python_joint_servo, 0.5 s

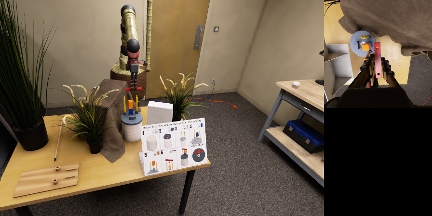R joints -22 21 23 71 0 65 84, 648 245 365, 0 0 -100, -89 -46 0, 17. Torso joints 235. Base. Camera 1749 576 943, -84 -9 -54, -16 98 7
arm.servo_j([-0.376, 0.368, 0.393, 1.235, 0.001, 1.139, 1.469])
arm.gripper.move(0.017)
torso.move(0.235)
base.move(0.000, 0.000, 0.000)

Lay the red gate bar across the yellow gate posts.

arm.servo_j([-0.345, 0.602, 0.286, 0.976, -0.001, 1.264, 1.447])
arm.gripper.move(0.008)
